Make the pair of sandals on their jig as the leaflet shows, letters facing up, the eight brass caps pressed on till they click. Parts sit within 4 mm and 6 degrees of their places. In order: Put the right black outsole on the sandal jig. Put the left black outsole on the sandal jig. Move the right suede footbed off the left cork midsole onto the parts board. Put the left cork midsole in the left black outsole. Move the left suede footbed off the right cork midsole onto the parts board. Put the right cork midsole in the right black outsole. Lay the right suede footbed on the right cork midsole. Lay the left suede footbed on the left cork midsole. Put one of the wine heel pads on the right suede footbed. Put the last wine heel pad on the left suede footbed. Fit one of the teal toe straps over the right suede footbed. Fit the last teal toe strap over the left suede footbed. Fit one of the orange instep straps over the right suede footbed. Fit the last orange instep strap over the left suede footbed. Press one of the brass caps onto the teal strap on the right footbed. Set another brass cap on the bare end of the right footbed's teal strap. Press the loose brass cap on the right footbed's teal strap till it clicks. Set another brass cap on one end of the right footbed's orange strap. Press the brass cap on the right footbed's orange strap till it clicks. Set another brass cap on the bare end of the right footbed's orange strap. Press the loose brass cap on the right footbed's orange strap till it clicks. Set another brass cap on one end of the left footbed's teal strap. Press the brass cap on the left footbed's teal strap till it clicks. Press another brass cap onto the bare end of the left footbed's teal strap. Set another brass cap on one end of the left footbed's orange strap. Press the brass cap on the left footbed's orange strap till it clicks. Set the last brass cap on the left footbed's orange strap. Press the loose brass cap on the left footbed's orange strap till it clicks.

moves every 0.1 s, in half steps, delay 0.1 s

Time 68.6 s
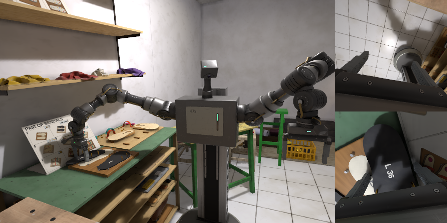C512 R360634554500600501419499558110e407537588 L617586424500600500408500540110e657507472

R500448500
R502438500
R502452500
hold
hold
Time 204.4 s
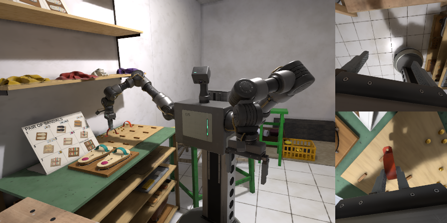C512 R388612630500600500448500585025e445518651 L562594414500600500428500570110e616514446

R537478379500542500500
R540480377500542498500
R540480377498542498500
R538480377498542500500
R538482377498542500500
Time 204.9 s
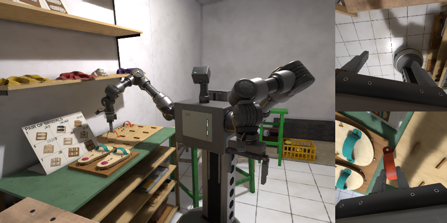C512 R398606600500600501481499598025e441514639 L562594414500600500428500570110e616514446

R540486375498544500500e472498438
R540490377498544498500e464510437
R538496377498542498500e461514430
R538500377498542500500e463516421
R538502377498542500500e462522416
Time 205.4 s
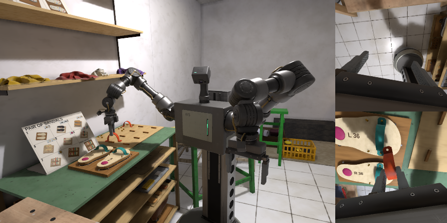C512 R408604570500600501517499599025e434514622 L562594414500600500428500570110e616514446

R536512388498540500500e463528419
R528526405498534498500e466532425
R519544438498522498500e464542449
R507550471e470540475
R501536494e481526495
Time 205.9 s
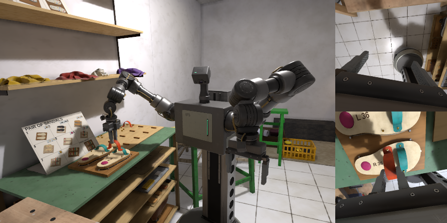C512 R415610548501600501543499590025e426522606 L562594414500600500428500570110e616514446

R500516502
hold
hold
hold
R500504500
